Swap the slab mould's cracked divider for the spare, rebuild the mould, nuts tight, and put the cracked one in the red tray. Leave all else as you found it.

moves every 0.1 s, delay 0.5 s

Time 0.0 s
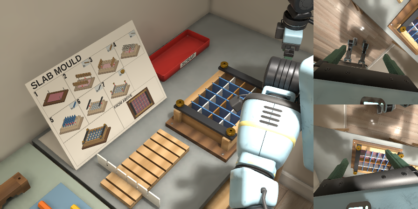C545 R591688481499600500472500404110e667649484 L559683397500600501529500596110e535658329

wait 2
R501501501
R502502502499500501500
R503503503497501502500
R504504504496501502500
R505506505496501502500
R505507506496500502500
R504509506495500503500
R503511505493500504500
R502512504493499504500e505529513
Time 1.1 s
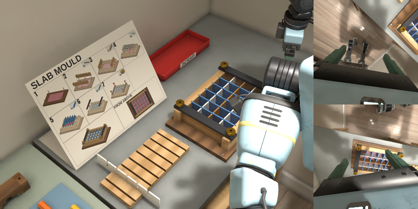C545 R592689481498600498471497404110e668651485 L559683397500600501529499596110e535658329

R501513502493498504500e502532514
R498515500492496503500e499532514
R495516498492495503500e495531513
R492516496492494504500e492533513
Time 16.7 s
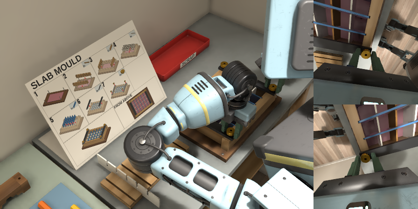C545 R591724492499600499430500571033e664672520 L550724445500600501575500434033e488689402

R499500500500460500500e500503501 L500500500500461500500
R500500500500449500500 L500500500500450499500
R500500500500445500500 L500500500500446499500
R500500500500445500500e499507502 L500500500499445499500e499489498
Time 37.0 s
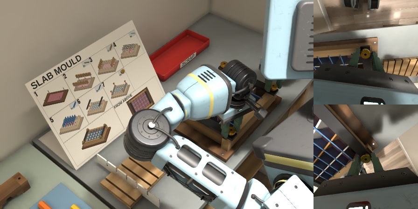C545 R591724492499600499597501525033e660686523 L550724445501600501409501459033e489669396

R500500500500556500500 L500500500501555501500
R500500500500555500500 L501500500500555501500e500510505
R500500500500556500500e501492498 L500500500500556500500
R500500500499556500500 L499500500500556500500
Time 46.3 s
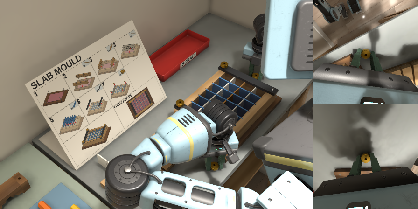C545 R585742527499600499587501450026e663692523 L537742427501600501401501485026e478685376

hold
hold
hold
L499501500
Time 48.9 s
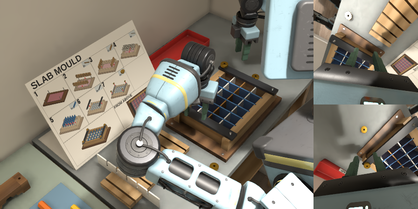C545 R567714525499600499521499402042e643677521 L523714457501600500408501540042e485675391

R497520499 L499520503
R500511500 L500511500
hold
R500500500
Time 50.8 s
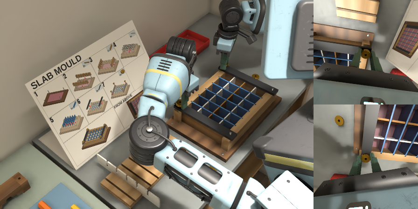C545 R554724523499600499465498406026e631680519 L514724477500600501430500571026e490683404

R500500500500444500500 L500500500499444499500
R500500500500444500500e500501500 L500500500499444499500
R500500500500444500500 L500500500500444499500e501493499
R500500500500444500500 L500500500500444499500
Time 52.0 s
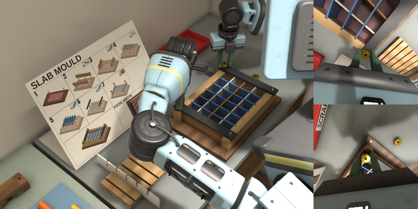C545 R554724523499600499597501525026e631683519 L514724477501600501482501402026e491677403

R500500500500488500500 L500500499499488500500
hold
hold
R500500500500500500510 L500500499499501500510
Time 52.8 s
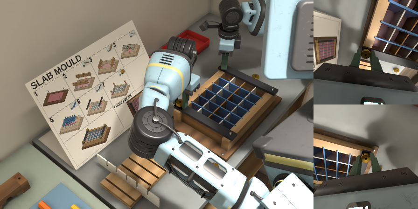C545 R554724523499600499520501598026e630685520 L514724477500600502580501440026e492673402

R500500500500523500500e501496499 L500500500500522500500
R500500500500543500500 L500500500500542500500
R500500500500553500500 L500500500501552500500
R500501500500555500500e500497500 L500501500501555500500e498506499
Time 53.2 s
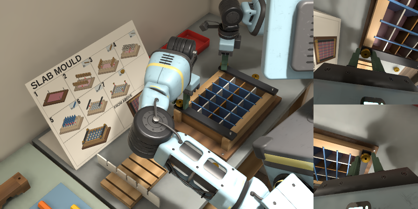C545 R554724523499600499520501598033e630685520 L514724477500600501580501440033e492673402

R500500500500555500500 L500500500500556500500
R500499500500555500500 L500499500500556501500
R500499500500556500500e500494499 L500500501501556501500
R500500500500556499500 L500500500501556500500
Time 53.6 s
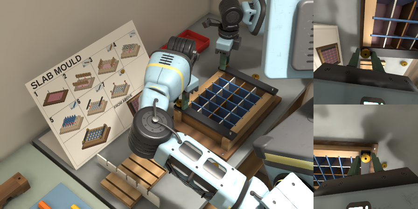C545 R554724523499600499542501591033e631684519 L514724477500600501565501424033e491674402

R500500500500556500500 L500500499500556500500
R500500500500556500500e501497500 L500499500500555501500e500501500
R500501500500556500500 L500501501501555501500
R500500500500556500500 L500500501501556500500
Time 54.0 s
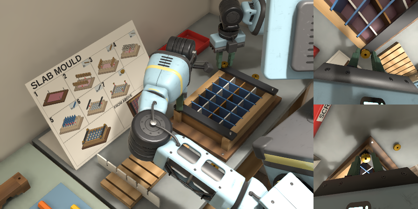C545 R554724523498600499598502522033e631684519 L514724477501600501478501402033e491677403

R500501500500555500500e501495499 L500501499500556500500
R500499500500555500500 L500500500500555500500
R500499500500556500500 L500500500500555500500e500503501
R500499500500556500500 L500499501501556501500
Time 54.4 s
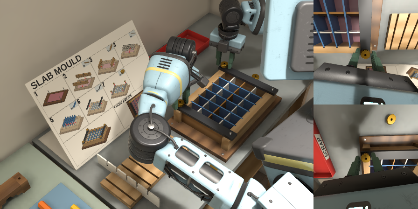C545 R554724523499600499582501442033e631682519 L514724477500600501413501450033e490679403

R500501500500555500500 L500500500501556501500
R500501500499555500500e500496499 L500501499500556500500
R500500500500556500500 L499500500500556500500
R500499500500556500500 L500500500500555500500e500501500
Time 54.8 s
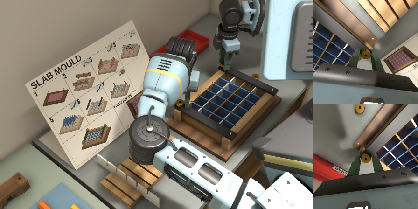C545 R554724523499600499513500401033e631680519 L514724477501600501405501530033e490682404

R500500500500556500500 L501499500501555500500
R500500501500556500500 L500500500501556500500
R500501500500555500500e500496499 L500502500500556501500
R500499500500556500500 L500500501500556501500
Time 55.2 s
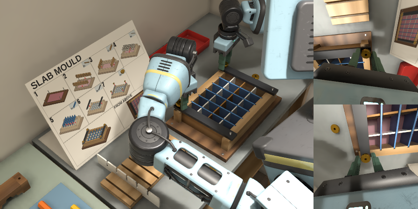C545 R554724523499600499435498424033e632678519 L514724477501600501459499591033e490684404

R500499500500555500500 L500499500500555501500
R500500500500555500500e500493498 L500500500500555500500
R500500500500555500500 L500501500500555500500
R500500500500552500500 L500500500500551500500
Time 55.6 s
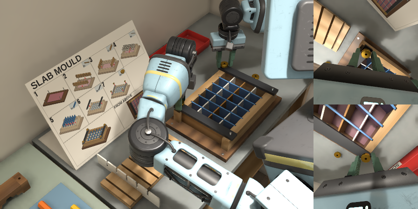C545 R554724523499600499400499497033e632677518 L514724477501600502539498592033e490685404

R500500500500532500500 L500500500501531500500
R500500500500511500500 L500500500501511500500
R500500500500502500500
hold
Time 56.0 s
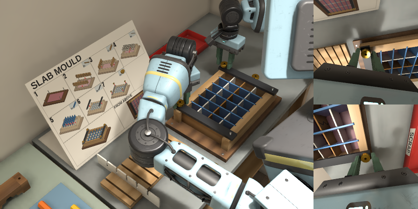C545 R554724523499600499430500571033e632674518 L514724477501600501594499534033e490686405

hold
R500500500500500500467 L500500500500500500467
hold
hold
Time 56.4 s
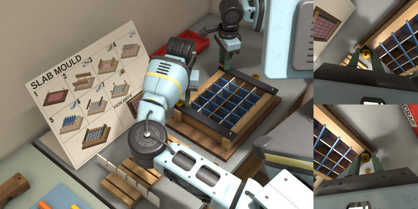C545 R554724523499600499472501596033e632673517 L514724477501600502599499486033e490687404

hold
R500500501500496500500 L500500500500496500500
R500500501500478500500e501500500 L500500500499478500500
R500500500500458500500 L500500500499458500500
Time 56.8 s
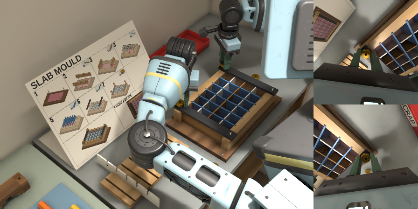C545 R554724523499600499472501596026e632673517 L514724477501600502599499486027e490687404

R500500500500448500500 L500500500499448500500e500494499
R500500500500445500500e500504501 L500500500500445500500
R500500500500444500500 L500500500500444500500
R500500500500443500500 L500500500499444499500
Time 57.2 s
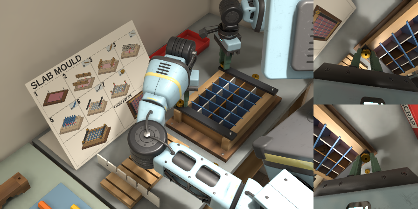C545 R554724523499600499466501594026e632673517 L514724477501600502600499492026e490687404

R500500500500445500500e500504501 L500500500499445499500
R500500500500444500500 L500500500500444499500
R500500500499444500500 L500500500500444500500
R500500500499445500500e500505501 L500500500499444500500
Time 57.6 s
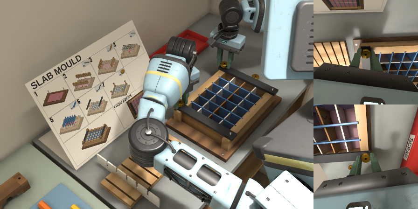C545 R554724523499600499410500544026e632675518 L514724477500600502577499564026e490685404

R500500500500445500500 L500500500499444499500
R500500500500444501500e500503501 L500500500499444499500
R500500500500444501500 L500500499499445499500
R500500500500444500500 L500500499499445500500
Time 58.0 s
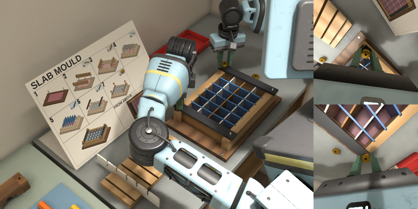C545 R554724523499600499407499463026e632677518 L514724477501600501505498600026e490684404

R500500500500444500500e499504501 L500500499499444499500
R500500500500445500500 L500500499499444499500
R500500500500444500500e499500500 L500500499499444499500
R500500500500444500500 L500500499499444499500
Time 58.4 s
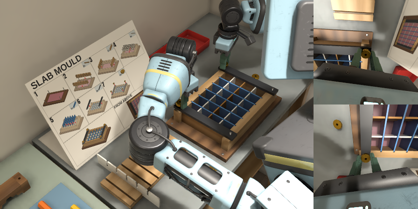C545 R554724523499600499455499411026e631679519 L514724477501600502437499578026e490683404

R500500500500444500500 L500500499500444499500e500493497
R500500500500444500500 L500500499500444499500
R500500500500444500500 L500500499500444499500
R500500500500444500500e499501500 L500500499499444499500
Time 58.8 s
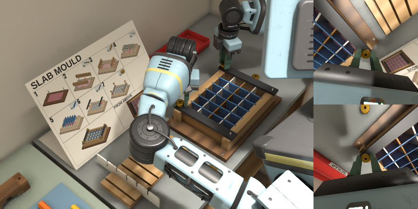C545 R554724523499600499544500410026e631681519 L514724477500600502400500496026e490681403

R500500500500444500500 L500500499499444499500
R500500500500444500500 L500500499500444499500
R500500500500445500500e499502500 L500500499500445499500e501491498
R500500500500445500500 L500500499499445499500
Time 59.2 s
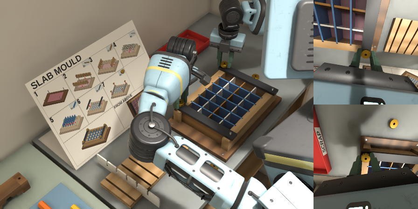C545 R554724523499600499596501472026e631682519 L514724477500600502435501424026e491679403

R500501500500445500500 L500500500499445499500
R500501500500449500500e499502500 L500500500499450500500
R500501500500469500500 L500500500499469500500
R500501500500488500500 L500500500499488500500
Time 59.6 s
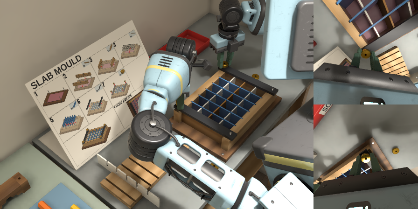C545 R554724523499600499585502552026e631684519 L514724477501600502513502401026e491677403

hold
hold
R500501500500501500510 L500500500500500499510
R500501500500501500507 L500500500500500499507
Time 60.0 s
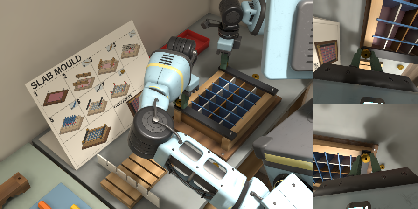C545 R554724523499600499527501596026e630685520 L514724477500600502577501436026e492673402

R500500500500500500500
hold
R500499500500504500500 L500500500500504500500
R500500500500522500500 L500500500500522501500
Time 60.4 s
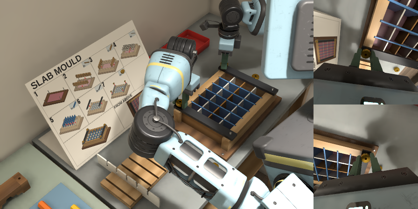C545 R554724523499600499522501597026e631684520 L514724477500600501580501440027e492673402

R500500500500542500500e500497500 L500500500500542501500e500502501
R500500500500552500500 L501500500500552500500
R500500500500555500500 L500499500500555500500
R500500500500556500500e500496499 L500500500501556500500e499504501
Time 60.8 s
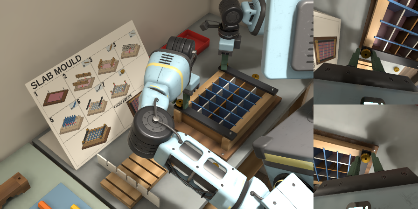C545 R554724523499600499523501597033e631685520 L514724477501600501579500439033e492673402

R500500500500556500500 L500500500501556500500e498508501
R500499500500556500500 L500500500501556501500
R500500500500556500500 L500500500500556501500
R500501500500556499500e500497499 L500501500500555500500
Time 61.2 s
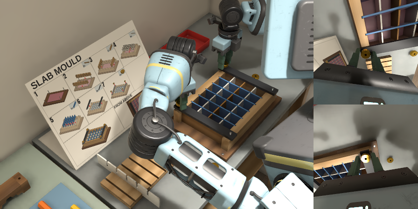C545 R554724523499600499575502566033e631684519 L514724477501600501529501404033e491674402

R500500500500556500500 L500500500500556500500
R500499500500556500500 L499500499501556500500
R500499500500555500500e500495499 L500500500501556500500
R500500500500555500500 L500500500500555501500e500501500
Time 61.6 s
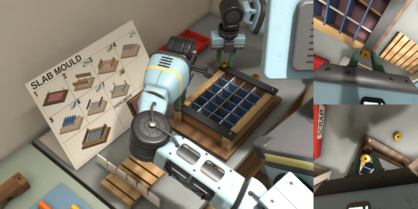C545 R554724523498600499599501489033e631682519 L514724477500600502449501414033e491678403

R500500500500556500500 L500500500500556501500
R500500500500556500500 L500499500501556500500
R500501500499556500500 L500501500500556500500
R500500500500556500500e500495499 L500500500500555500500
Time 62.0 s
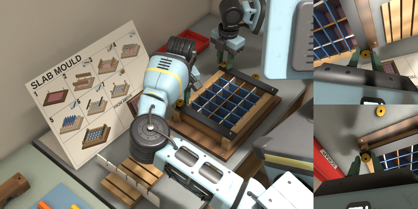C545 R554724523499600499559500419033e631682519 L514724477501600501402501479033e490681403

R500500500500556500500 L501500501501556500500
R500499500500556500500 L500500500501556500500
R500499500500556500500e500495499 L500500500500556501500e500500500
R500500500500555500500 L500500500500555501500
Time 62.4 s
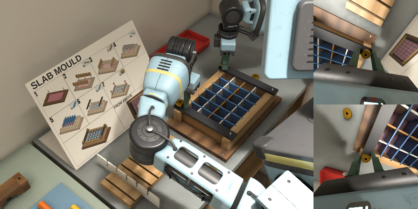C545 R554724523499600499480499402033e631680519 L514724477501600501419500558033e490682403

R500500500500556500500e500495499 L500500500500556500500
R500501500500555500500 L500501500500556500500
R500500500500555500500e500492498 L500500500501555500500
R500500500500556500500 L500500500501556500500
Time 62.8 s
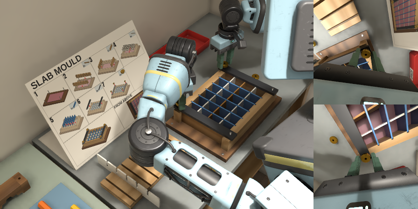C545 R554724523499600499414498449033e632678519 L514724477501600501488499599033e490684404

R500499500500556500500 L500500500500556501500
R500500500500555500500e501494498 L500500500500555501500
R500500501500550500500 L500500500500549500500
R500499500500531500500 L500500500500530500500
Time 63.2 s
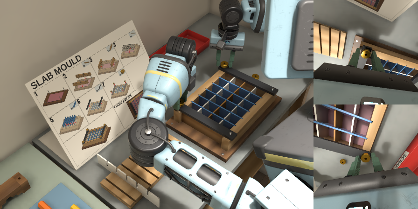C545 R554724523499600499404499528033e632676518 L514724477501600501565499576033e490685404

L500500500500512500500
L500500500
R500500500500500500500
hold
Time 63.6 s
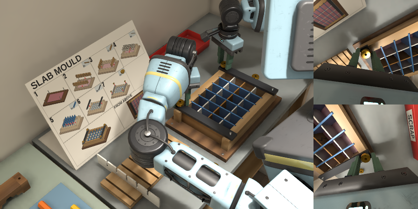C545 R554724523499600499455500589033e632673517 L514724477501600501600499505033e490687405

hold
R500500500500500500467 L500500500500500500467
hold
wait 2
R500500501500496500500 L500500500500496500500
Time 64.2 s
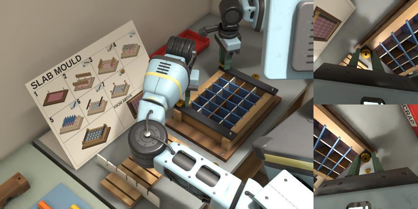C545 R554724523499600499472501596033e632673517 L514724477501600501599499486033e490687405

R500500500500478500500 L500500500500478500500
R500500500500459500500e501503501 L500500500500458500500e500495499
R500501500500448500500 L500500500500447500500
R500501500500445501500 L500500500500445500500
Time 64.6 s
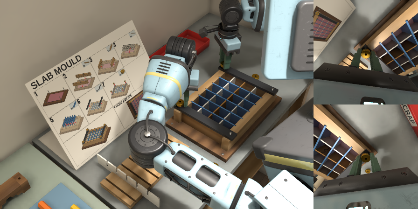C545 R554724523499600499472501596026e632673517 L514724477501600501599499486026e490687405

R500501500500444500500e501504501 L500500500499445500500
R500501500500444500500 L500500500499444499500
R500501500500445500500 L500500500500444499500
R500501500500444500500e500504501 L499500500500444500500e499494500
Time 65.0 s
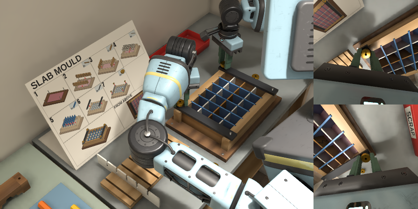C545 R554724523499600499444500583026e632673517 L514724477501600501598499518026e490686404

R500501500500444500500 L499500500499444500500
R500501500500444500500 L499500500499444499500
R500501500500444500500 L499500500499444499500
R500501500500444500500e500504501 L499500499499444500500
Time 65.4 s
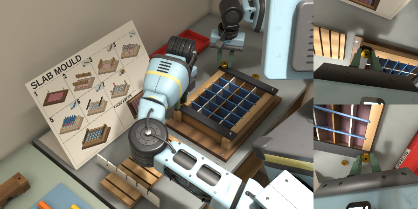C545 R554724523499600499401499515026e632676518 L514724477501600501554499584026e490685404

R500501500499444500500 L500500499499444500500
R500501500499444500500e500504501 L500500499499444500500
R500501500500444500500 L500500499499444499500
R500501500500445500500 L500500499499445499500
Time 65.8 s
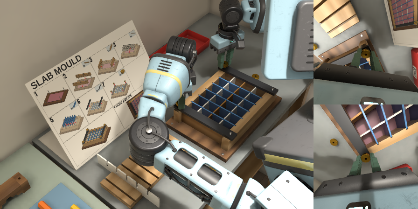C545 R554724523499600499416499446026e631678518 L514724477501600501484499599026e490684404

R500501500500445500500e500502500 L500500499499445499500
R500501500500444500500 L500500499499444499500e501494499
R500501500500444500500 L500500499499444499500
R500501500499444500500 L500500499500444499500
